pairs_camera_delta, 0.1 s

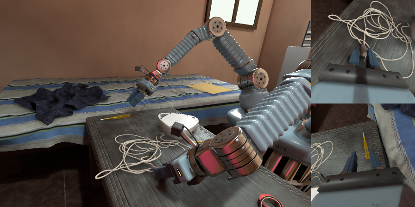R -113 -9 845, -67 73 -8, -45 -32 83, 38. L 22 186 497, -58 43 69, 68 -20 70, 24. Camera 763, 6 -94 -33

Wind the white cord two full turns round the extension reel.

R: position x=+0 y=+0 z=+0 | L: position x=+3 y=-17 z=+2 rotation rx=+0.3 ry=-4.2 rz=-1.6 grip=-24
